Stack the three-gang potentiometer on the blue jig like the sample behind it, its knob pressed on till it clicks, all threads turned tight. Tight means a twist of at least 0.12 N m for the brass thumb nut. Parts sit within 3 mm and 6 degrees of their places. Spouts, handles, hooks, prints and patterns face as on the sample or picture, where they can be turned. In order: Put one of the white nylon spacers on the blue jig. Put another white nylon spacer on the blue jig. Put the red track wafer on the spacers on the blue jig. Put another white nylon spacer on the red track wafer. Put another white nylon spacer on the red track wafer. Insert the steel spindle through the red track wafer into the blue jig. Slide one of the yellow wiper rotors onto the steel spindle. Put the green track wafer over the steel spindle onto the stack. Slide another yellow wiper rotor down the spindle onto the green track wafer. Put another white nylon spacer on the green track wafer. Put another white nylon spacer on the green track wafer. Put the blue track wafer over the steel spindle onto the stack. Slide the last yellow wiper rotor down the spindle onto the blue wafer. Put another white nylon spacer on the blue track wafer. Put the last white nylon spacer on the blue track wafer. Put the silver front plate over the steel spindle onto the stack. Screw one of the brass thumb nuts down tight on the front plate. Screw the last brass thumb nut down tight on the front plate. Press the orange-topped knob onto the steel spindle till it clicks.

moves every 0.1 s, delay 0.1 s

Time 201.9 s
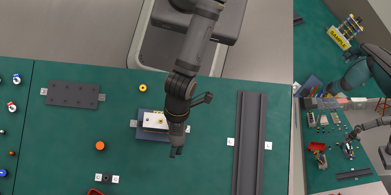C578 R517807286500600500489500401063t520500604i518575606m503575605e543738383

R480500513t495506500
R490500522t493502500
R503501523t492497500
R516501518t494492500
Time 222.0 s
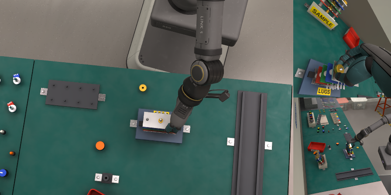C578 R518807300488599503445496417014t508529603i519555605m503557606e535733396

hold
hold
hold
R496500502t504513496i499490497m500493498
R497499498502501500500t500501500i500499500m500499500
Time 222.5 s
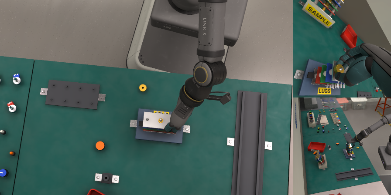C578 R518807300488599503443495418014t508529603i519555605m503557606e536733395

R497499497t500499500i500501500m500501500
Rt501499500i499502500m500502500
Rt501499500i499503500m500503500
R498500499500497500500t501499499i500503500m500503500
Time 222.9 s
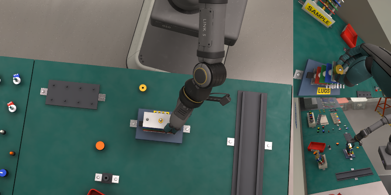C578 R518807299488599504442496418018t507526603i519556605m503558606e536734394

R499500500500486500500t503492500i500507500m500505500
R499499501500472500500t505491500i499505500m500503499
R500499502500461499500t505491501i499503500
R499498502500455500500t503496501
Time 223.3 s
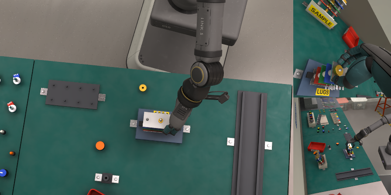C578 R517807299488599503451497413030t509520603i519562605m503563606e535733395

R499498501500454500500t501499501
R498497501499456500500m500499500
R497499501499456500500
R497500500499454500500
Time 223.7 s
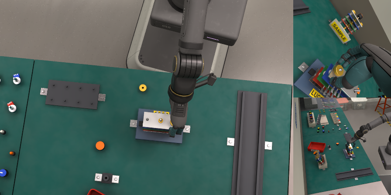C578 R518807300488599498500498400034t512516604i518562605m503563605e531733399

R498500499498459500500
R500499498498471500500
hold
R501499499499493500500
